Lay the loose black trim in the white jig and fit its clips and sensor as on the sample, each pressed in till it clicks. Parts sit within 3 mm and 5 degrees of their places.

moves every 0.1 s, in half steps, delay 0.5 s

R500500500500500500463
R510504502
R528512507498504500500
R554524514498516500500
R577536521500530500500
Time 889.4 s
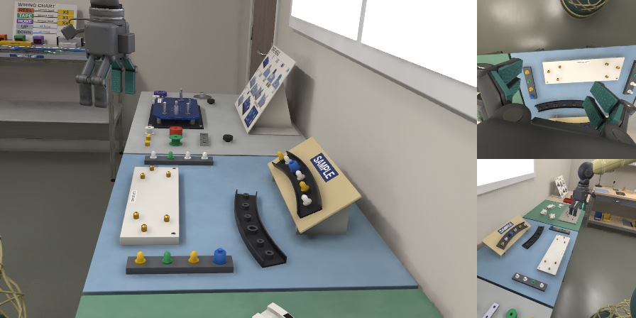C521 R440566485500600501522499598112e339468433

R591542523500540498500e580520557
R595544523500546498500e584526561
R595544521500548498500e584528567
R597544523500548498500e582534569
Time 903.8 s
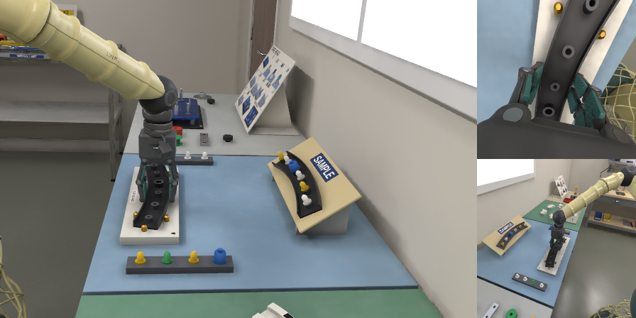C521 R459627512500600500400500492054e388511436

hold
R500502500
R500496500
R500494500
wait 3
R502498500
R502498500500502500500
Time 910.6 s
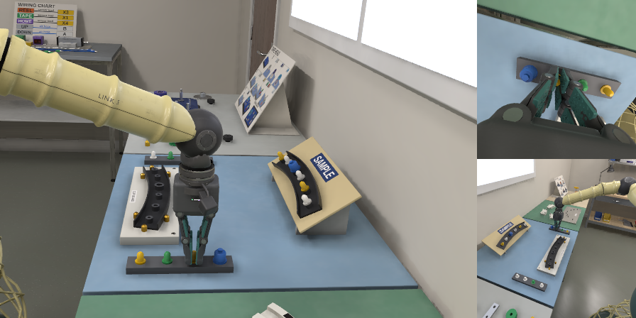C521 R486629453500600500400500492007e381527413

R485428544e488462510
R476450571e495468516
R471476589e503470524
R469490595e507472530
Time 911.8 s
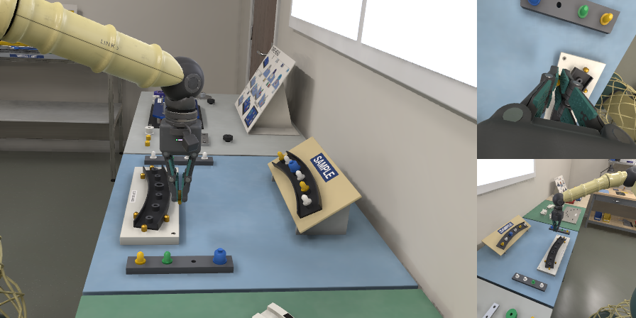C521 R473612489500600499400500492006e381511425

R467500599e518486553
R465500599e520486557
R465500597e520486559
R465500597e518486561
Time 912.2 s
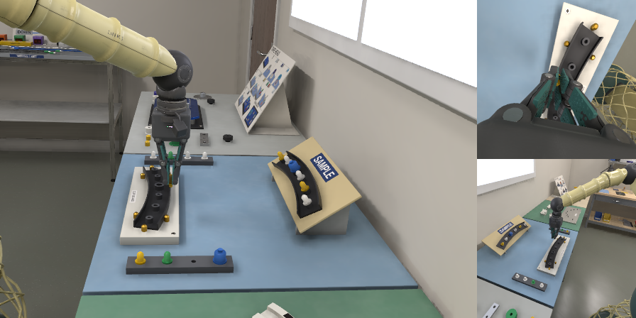C521 R466612510500600499400500492006e385506435

R467502597e518490563
R469508593e518494563
R473516575e518500553
R484528546
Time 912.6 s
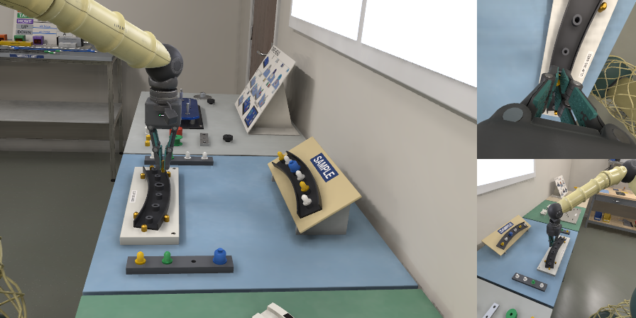C521 R458612532500600499400500492006e389503448

R493530520
R498520504
R498508500
hold
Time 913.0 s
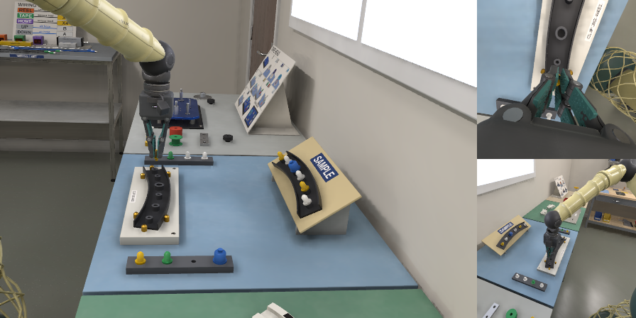C521 R452613550500600499400500492006e392501459

hold
hold
hold
hold
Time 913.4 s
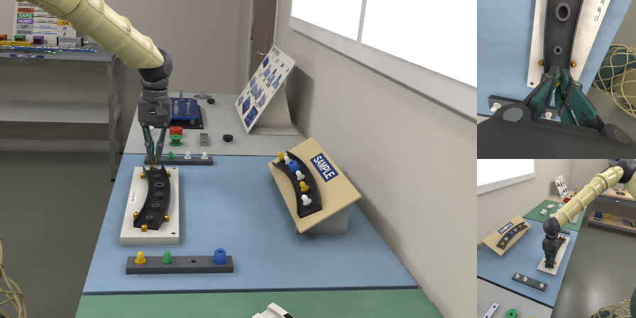C521 R450618554500600499400500492006e395503465

R500500500
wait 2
R500500500
hold
R500502500
R500508500
R500514500
R500516500
R500514500
R498514498
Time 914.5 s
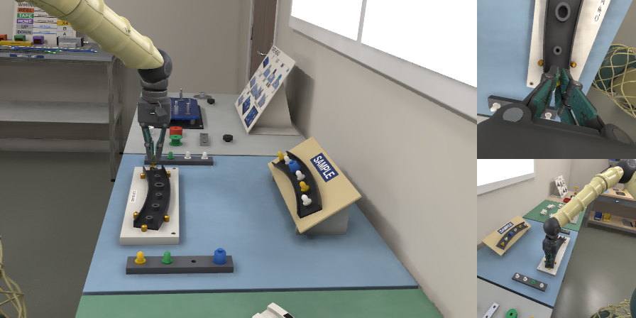C521 R450618554500600500400500492006e395503464

R498514498
R500514500
R500520500
R500526500
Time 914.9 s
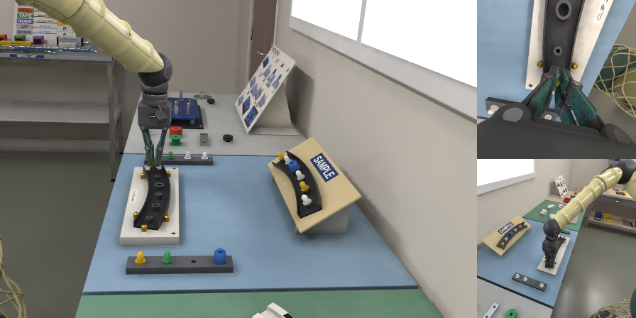C521 R450621554500600500400500492006e396504465

R500530500e510518500
hold
R500526500
R500518500
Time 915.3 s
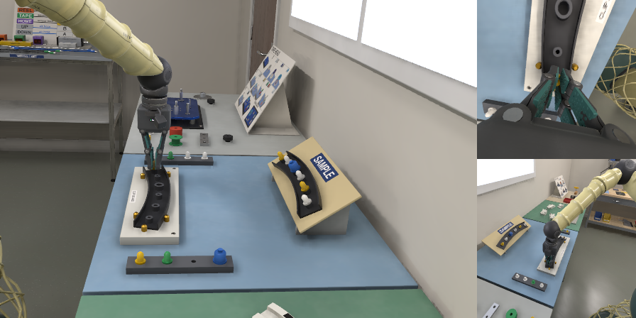C521 R450623554500600500400500492006e396505465

R500510500
R500506500
hold
hold
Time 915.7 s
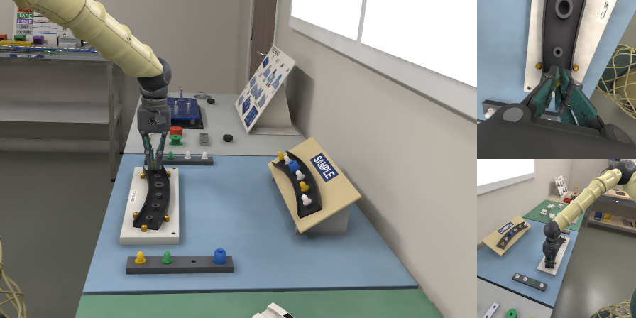C521 R450624553500600500400500492007e397505465

R500500500
hold
hold
hold
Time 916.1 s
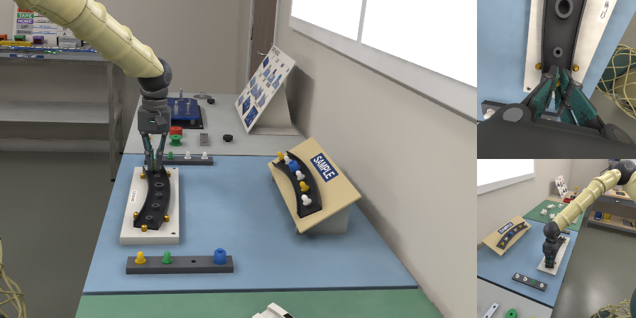C521 R450624554500600500400500492006e397505465

R500500500500500500524
hold
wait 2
R500494502
R500480502
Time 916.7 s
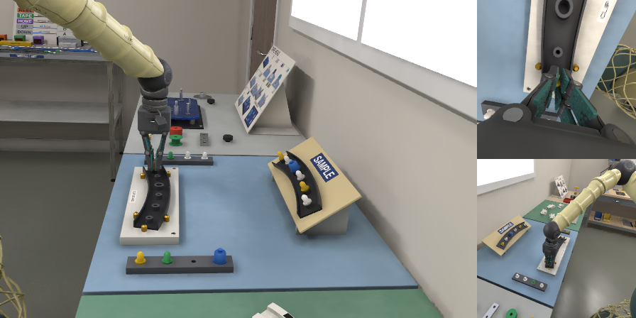C521 R450624553500600500400500492007e397505465

R498466512
R491460540
R486466572e502488548
R483486595e512500566
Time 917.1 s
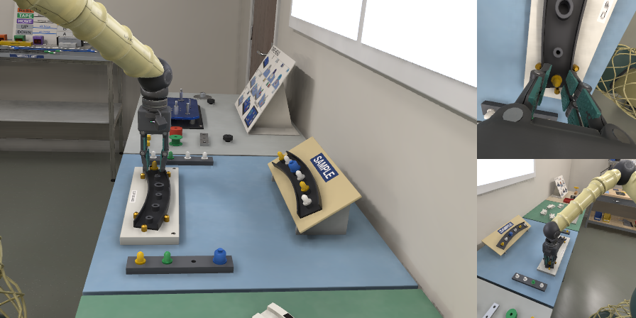C521 R450624553500600500400500492030e397505465

R481504601e517506581
R481514601e517510583
R483518589e516514575
R486524564
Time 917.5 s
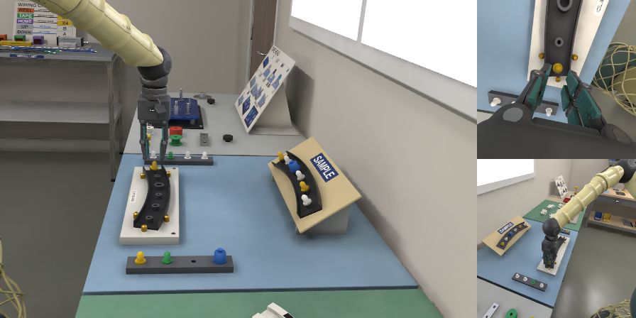C521 R448616562500600500400500492030e395502470

R491524534
R498518512
R500510504
hold
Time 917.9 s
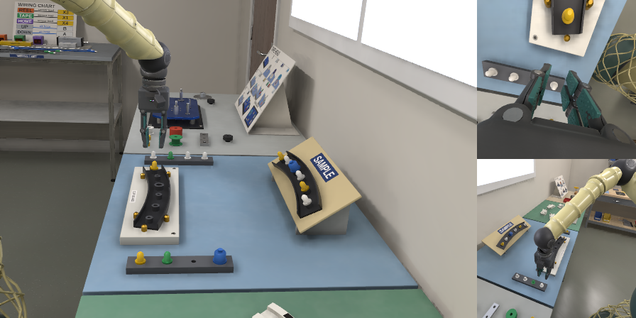C521 R445618583499600499400499492030e399504488

hold
hold
R500514500
R500530502
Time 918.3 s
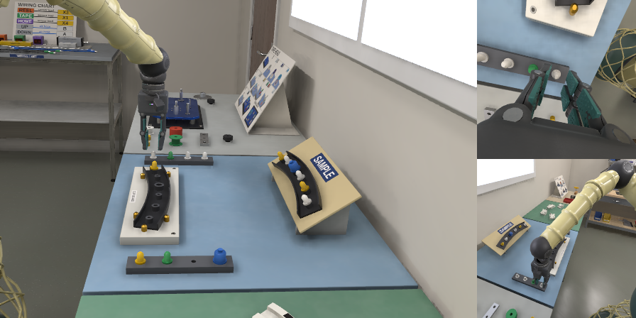C521 R444622588500600500400500492030e400506493

R500534502
R500528500
hold
R500504500
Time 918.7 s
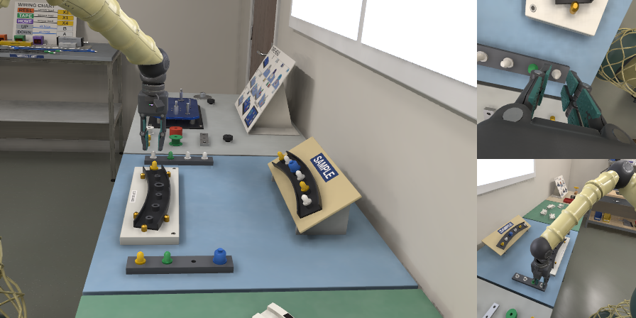C521 R443622588500600500400500492030e400506493

hold
hold
R500500500500500500477
hold
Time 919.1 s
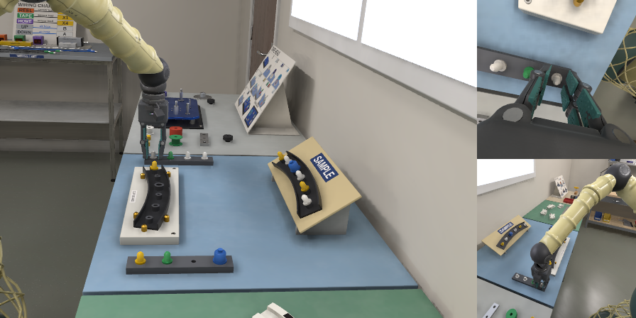C521 R443629588499600500400499492030e402509495

hold
hold
R498496502e502504494
R498482502
R500464500500500500497
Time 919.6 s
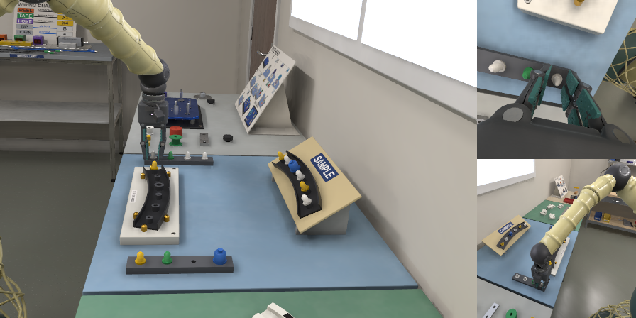C521 R443629588500600500400500492024e402509495

R502438488
R507426472
R512438442e480474439
R519464417e485486421
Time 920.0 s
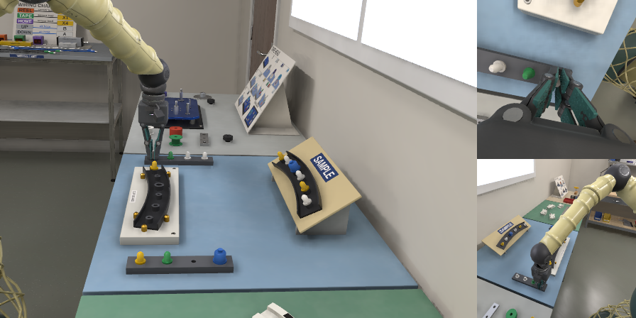C521 R443629588500600499400500492007e402509495

R521484403e487492418
R523494401e487498420
R521498403e485502423
R521500403e484502427
